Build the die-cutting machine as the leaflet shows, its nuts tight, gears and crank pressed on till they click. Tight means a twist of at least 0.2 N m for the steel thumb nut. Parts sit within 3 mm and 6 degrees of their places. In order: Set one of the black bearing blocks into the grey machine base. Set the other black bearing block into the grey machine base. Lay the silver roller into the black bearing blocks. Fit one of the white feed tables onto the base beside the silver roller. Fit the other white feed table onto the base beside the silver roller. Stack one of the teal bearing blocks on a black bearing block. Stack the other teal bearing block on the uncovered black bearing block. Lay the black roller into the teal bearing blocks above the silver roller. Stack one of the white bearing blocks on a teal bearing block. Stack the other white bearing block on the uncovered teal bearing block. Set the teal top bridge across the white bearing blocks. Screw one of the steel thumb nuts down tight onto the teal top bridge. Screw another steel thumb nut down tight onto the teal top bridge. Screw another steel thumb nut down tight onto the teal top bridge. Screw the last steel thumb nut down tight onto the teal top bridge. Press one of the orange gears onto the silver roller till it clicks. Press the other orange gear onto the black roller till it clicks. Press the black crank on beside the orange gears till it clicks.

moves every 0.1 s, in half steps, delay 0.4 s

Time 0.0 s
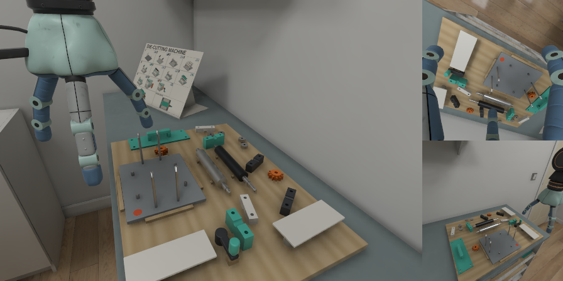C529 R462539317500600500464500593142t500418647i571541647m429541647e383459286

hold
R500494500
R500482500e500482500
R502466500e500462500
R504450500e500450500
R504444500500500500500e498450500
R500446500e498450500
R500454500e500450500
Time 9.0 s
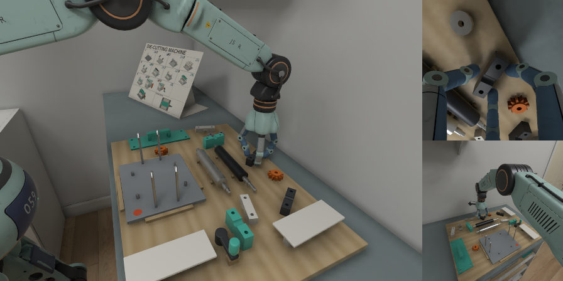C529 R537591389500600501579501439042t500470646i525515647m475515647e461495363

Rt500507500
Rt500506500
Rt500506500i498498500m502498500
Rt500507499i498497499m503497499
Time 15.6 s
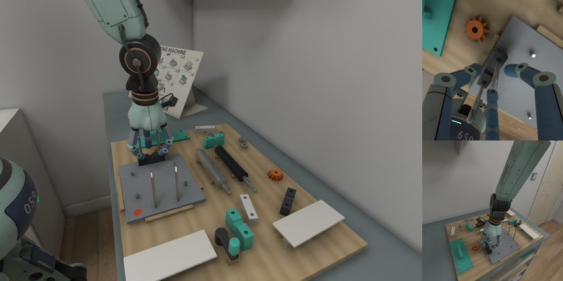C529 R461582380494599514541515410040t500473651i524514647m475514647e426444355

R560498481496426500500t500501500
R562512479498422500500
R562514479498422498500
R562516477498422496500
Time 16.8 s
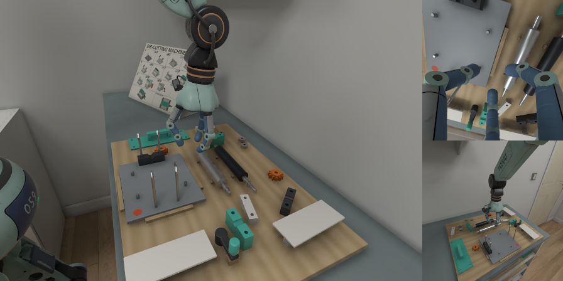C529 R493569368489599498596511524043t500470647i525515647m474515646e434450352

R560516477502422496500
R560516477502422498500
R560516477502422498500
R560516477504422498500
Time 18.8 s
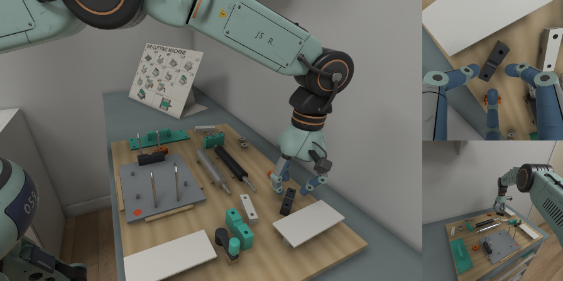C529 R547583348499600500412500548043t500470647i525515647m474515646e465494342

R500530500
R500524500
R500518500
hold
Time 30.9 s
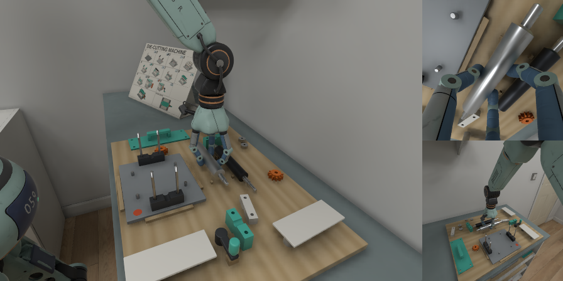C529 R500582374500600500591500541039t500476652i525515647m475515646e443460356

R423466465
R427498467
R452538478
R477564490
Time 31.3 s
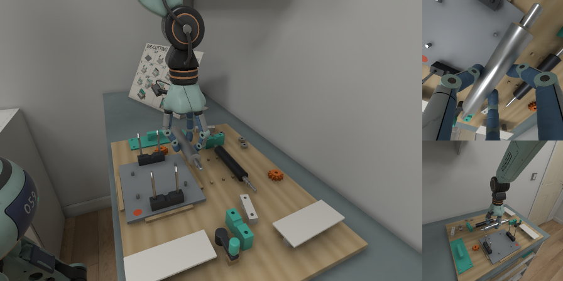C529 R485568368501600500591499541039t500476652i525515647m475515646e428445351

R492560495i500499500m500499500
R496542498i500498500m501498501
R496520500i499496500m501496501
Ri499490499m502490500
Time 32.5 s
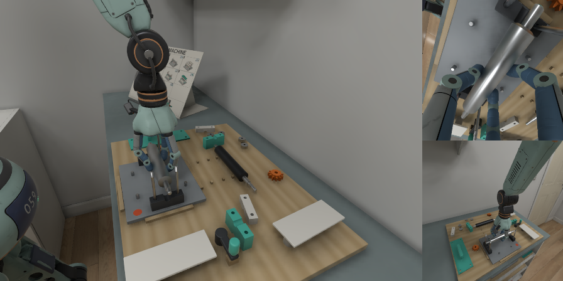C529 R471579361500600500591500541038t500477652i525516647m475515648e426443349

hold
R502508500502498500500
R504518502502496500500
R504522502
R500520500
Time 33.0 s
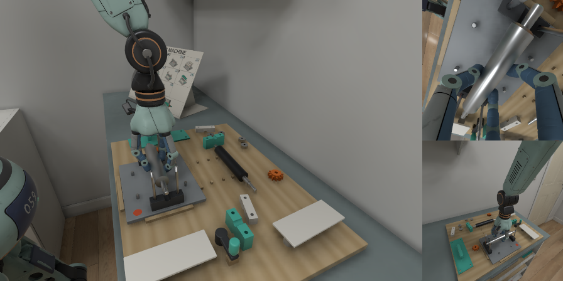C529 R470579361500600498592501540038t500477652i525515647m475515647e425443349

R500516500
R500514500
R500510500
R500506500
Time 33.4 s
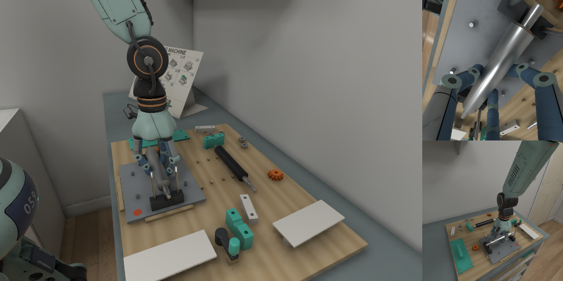C529 R470582361500600499591500541038t500477652i525515647m475515647e428445350

hold
hold
R500502500t500509498i500499500m500499500
R500500500t500499500i500499500m501500500
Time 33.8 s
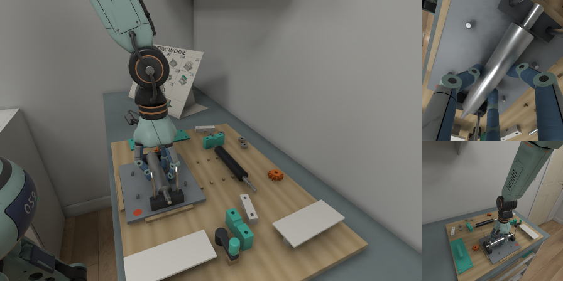C529 R471586361500600499591500542038t500476652i525515647m475515647e431447351

Rt500498500i502501500m498501500
R500494500t500496499i504501500m496501500
R500470498502502500500t500489496i510504499m491504499
R501444494502504500500t500479493i521510498m479510498
R503416486500510500500t500473494i528515499m473514499
R506404474500520500500t500480497i519511500m481510500
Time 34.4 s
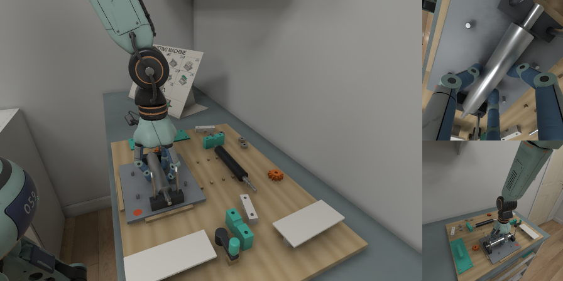C529 R471586361500600499591500542041t500474653i525517647m475517648e431447351

R514420451500540500500t500490500i507504500m493504500
R523448428500558502500t500498501i497498500m503498500
R528476408500570502500i494496500m505497500
R531498400498576500500t500501500
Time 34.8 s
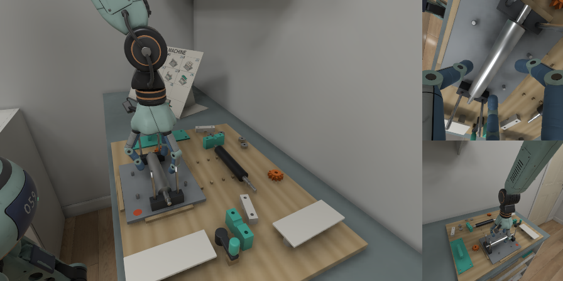C529 R471578360500600500592500540069t500460648i538522647m462522647e423441348

R529518400498578500500
R529532400498580500500t500501500
R529544402498578500500
R529550404498574500500
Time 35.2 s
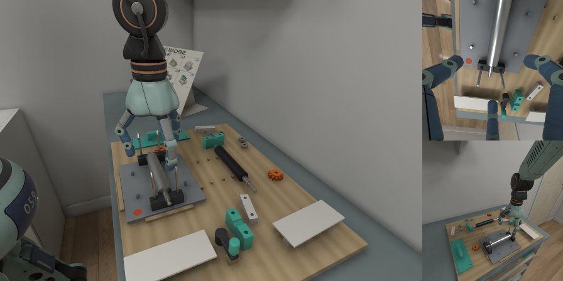C529 R475562345500600501600500500095t500445647i549528647m452528647e416436340

R526548408498570500500
R524544416498564498500
R520536434498552498500
R514524455500536500500
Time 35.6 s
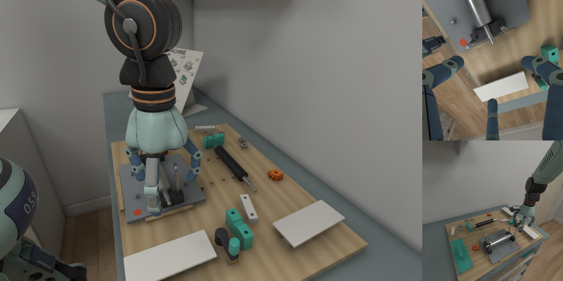C529 R481568324500600500583501444091t500446647i546527647m453527647e425441332

R506512476500520500500
hold
hold
hold
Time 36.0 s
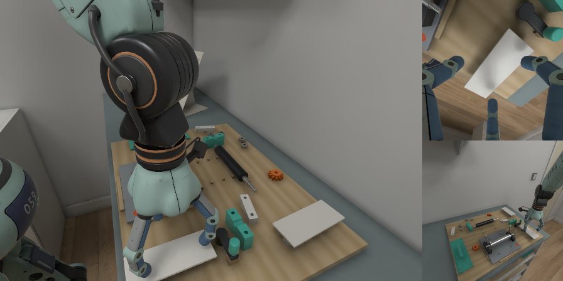C529 R486577308500600500552500414091t500446647i546527647m453527647e434448323

R502516502498498500500
R502530502
R502530500
R502522500
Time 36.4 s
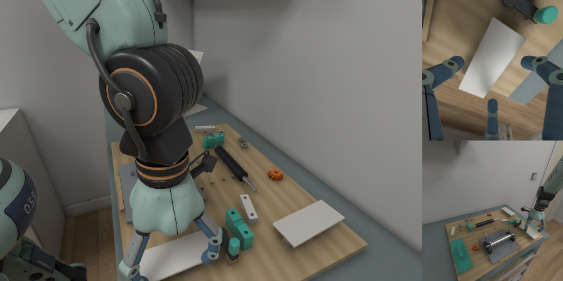C529 R487579303500600500540501408091t500446647i546527647m453527647e436449321

R500512500
hold
hold
R500500500t500510500i494497500m506497500
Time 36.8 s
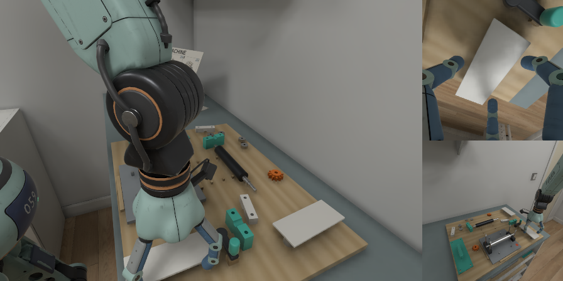C529 R487584303500600500541500409091t500446647i546527647m453527647e438452321

Rt500508500
Rt500508501
Rt500506501
Rt500506500i498498499
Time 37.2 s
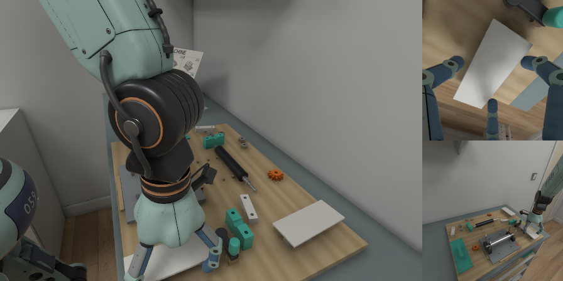C529 R487585303500600500541500409091t500446647i546527647m453527647e439453320

Rt500507499m502498499
Ri498496499
Ri498495499m501496499
Ri497494500m502495500
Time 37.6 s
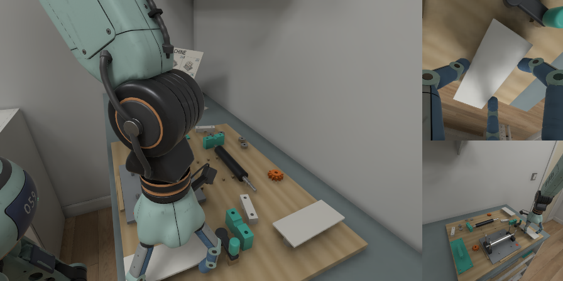C529 R487585303500600500541500409078t500455648i541524647m458524647e439453320

Rt500505500i498493500m502493500
Ri499494501m503493500
hold
R498496500500498500500
R497478506500494500500
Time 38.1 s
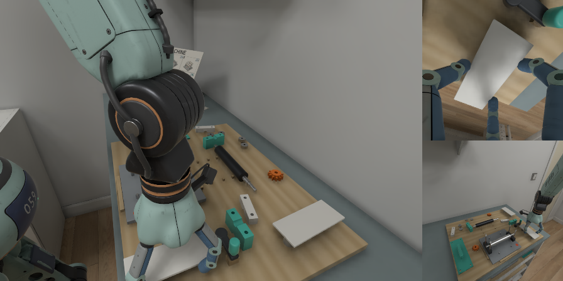C529 R487585303500600500541500409077t500456648i541524646m459524646e439453320

R493456513500490500500
R486446527500478500500
R478444538500468500500
R476448542500464500500
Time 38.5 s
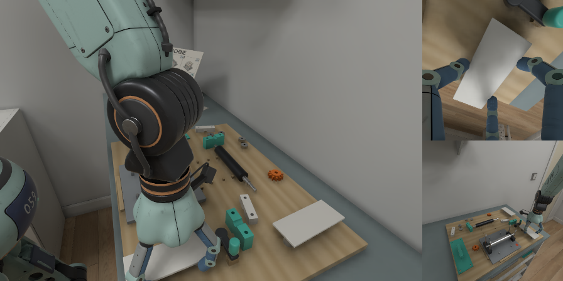C529 R487585303500600500542500409077t500454648i541522647m460523647e439453321

R476450544502462502500
R476452544502462502500
R478452544502464502500
R476452544500464502500
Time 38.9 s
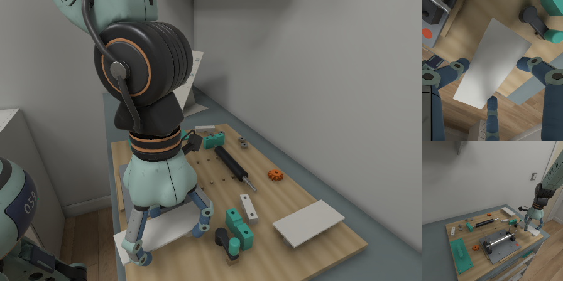C529 R485575309500600499555499416077t500454648i541522647m460523647e431446325

R476454544500462502500
R476458544502462500500
R476466544502464502500
R478484544502464502500
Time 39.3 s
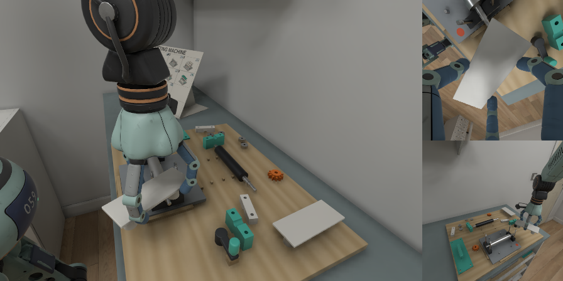C529 R479563319499600500578500438077t500454648i541522647m460523647e421439330

R478502544500462502500
R478512544500462500500
R476516544502464500500
R476518544502462500500
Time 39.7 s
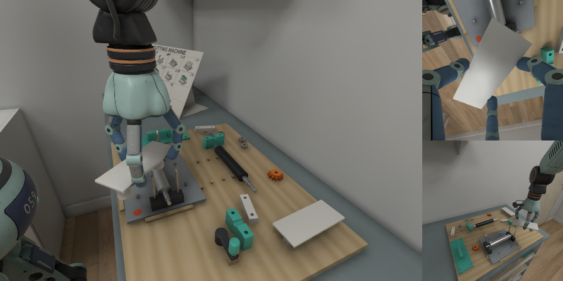C529 R473555329499600500592501462077t500454648i541522647m460523647e411434334

R476518544500462502500
R478516544500464502500
R476518544502464502500
R476522542502464500500
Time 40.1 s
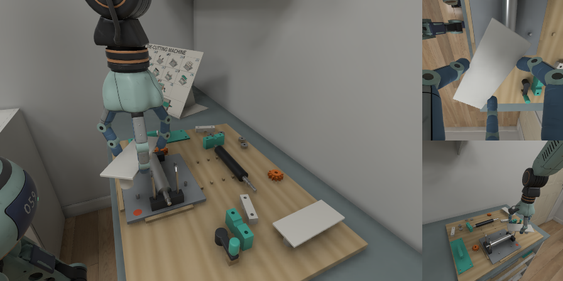C529 R469557337499600500599501486077t500454648i541522647m460523647e409433337

R476530542500464500500
R480548538500468500500
R485566531500474500500
R490562517502484500500
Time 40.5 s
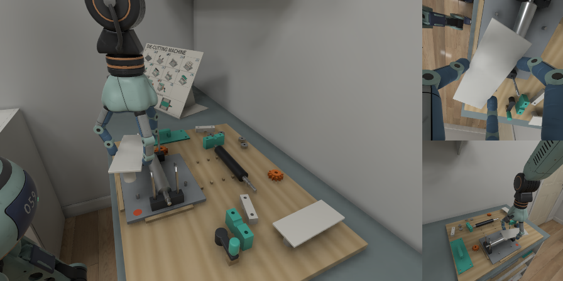C529 R463561348498600499598502517077t500454648i541522647m460523647e408433340

R493546509502492500500
R496524504500496500500
hold
R500500500
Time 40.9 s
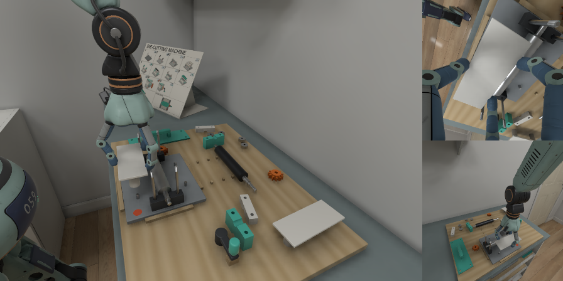C529 R459573356498600498592502539076t500454648i541522647m460523647e414436345

hold
hold
R502504500502500500500
R502510500504502500500
R502510500
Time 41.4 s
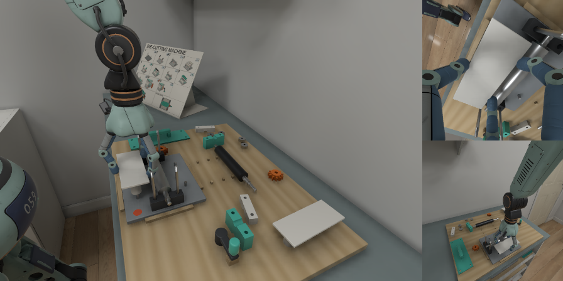C529 R459577356498600499591502541077t500454648i541522647m460522647e419439347

R500506500
R500504502
R500506502
R500508500
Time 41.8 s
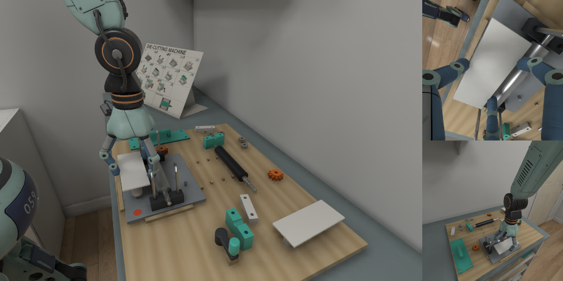C529 R459578356498600500591502541077t500454648i541522647m460522647e421439347

R500510500
R500510500
R500510500
hold
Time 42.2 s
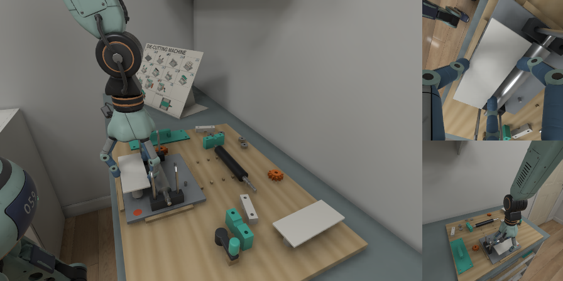C529 R459580357498600500592502540076t500454648i541522647m460523647e422440347

hold
hold
Rt500504500i499501500m500501500
R500498500t500501500i500501500m500501500
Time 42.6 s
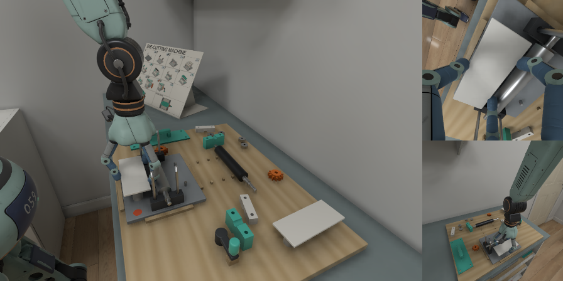C529 R459582357498600500592502540076t500454648i541522647m460522647e424441348

Rt500498500i502501500m498501500
R502492500t500496500i504501500m497501500
R504470498500498500500t500490499i507503500m493503500
R512446495500492500500t500492499i505503500
R533430489500482500500t500496499i502502500m497502500
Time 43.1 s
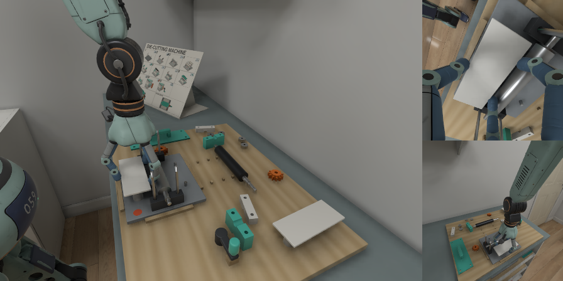C529 R459582357498600500592502540078t500454648i541524647m459524647e424441348

R558426481500470500500t500500499i500501499
R581440475500458500500
R595462470498450500500t500501499
R603488469498446500500
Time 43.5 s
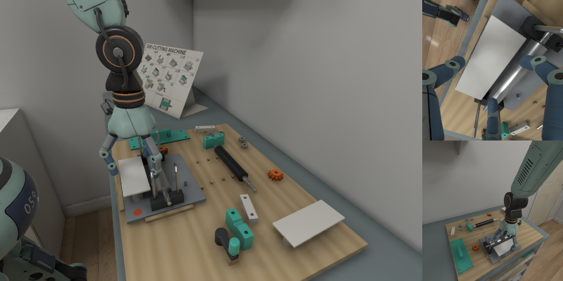C529 R460576356498600501590501543091t500446648i547526648m454526647e419438346

R605508467500446500500
R605520467500446498500
R605524467500444498500
R601526469500446498500
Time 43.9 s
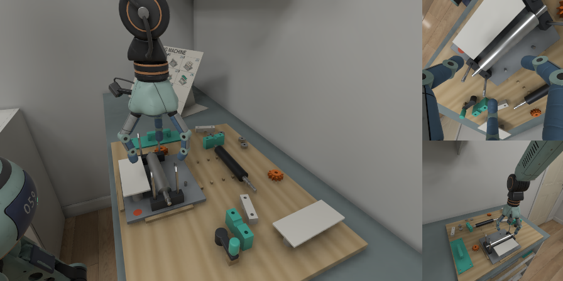C529 R476563351498600500574501567091t500446647i547526647m453527647e418438342

R603528467500446498500
R603530467500444498500
R603530467500446496500
R603528469500446496500
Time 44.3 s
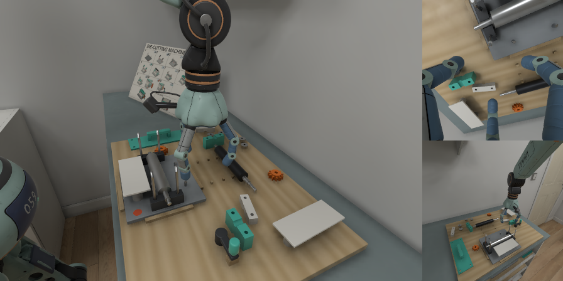C529 R499566344498600500541501591091t500447646i547527647m454527647e434448340

R603528469500446498500
R599528471500448498500
R593526472500452498500
R572518478500464496500
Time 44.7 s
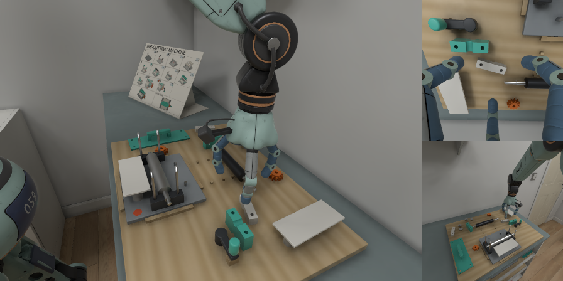C529 R521572337498600500502500600091t500447646i547527647m454527647e449463337

R549514486500476496500
R525506494500486498500
R508502499
hold
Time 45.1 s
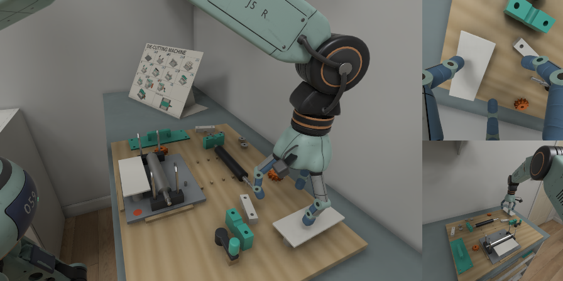C529 R543577330498600500464500593091t500447646i547527647m454527647e462484333

R500502500
hold
R500500500
R500508500
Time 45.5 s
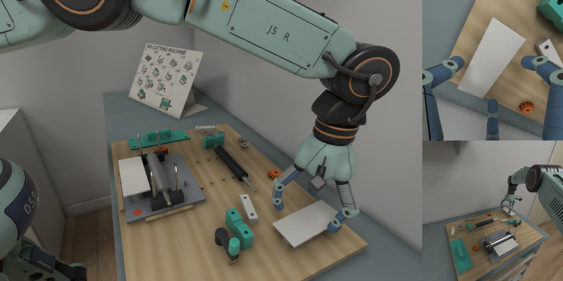C529 R549579328499600500453500588091t500447646i547527647m454527647e466494332

R500522500
R498530498
R498528500
R500518500
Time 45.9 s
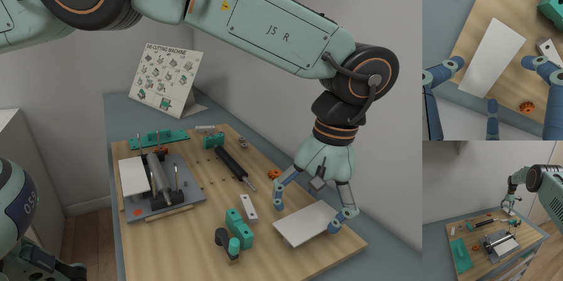C529 R549579328500600500453500588091t500447646i547527647m454527647e466494332

R502508500
hold
hold
hold
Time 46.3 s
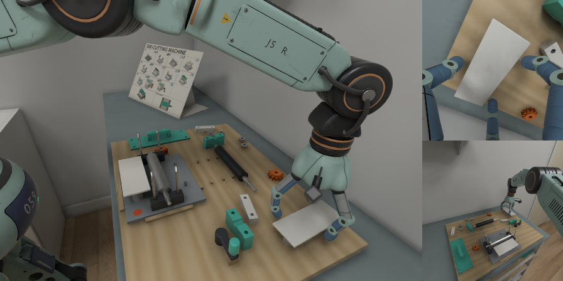C529 R549584328500600500453500588091t500447646i547527647m454527647e466496332

Rt500508500i494497500m506497500
Rt500506501
Rt500506501m505497500
Rt500505501
Rt500506500
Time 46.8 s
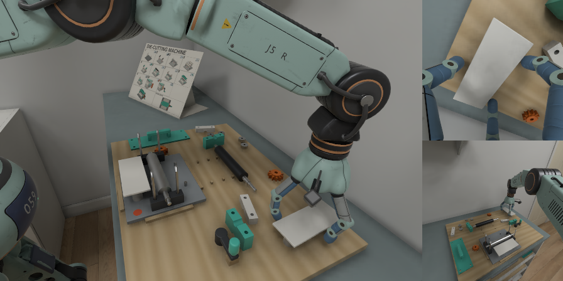C529 R549585328500600500453500588091t500447646i547527647m454527647e467497332

Rt500507500
Rt500507500i498498500m502498500
Ri497497500m502497499
Ri497495500m502496499
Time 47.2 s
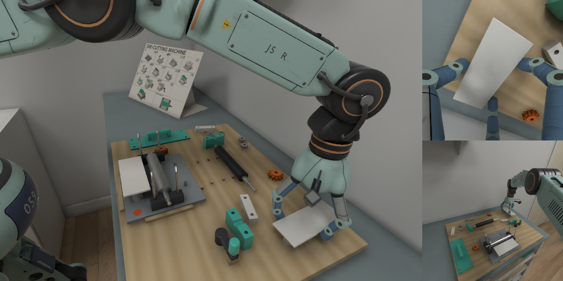C529 R549585328500600500453500588079t500454648i542524647m459524647e467497332

Ri497493499m502494499
Rm502493499
Ri497493499m503493500
R498496502500502498500
R491480505500506498500
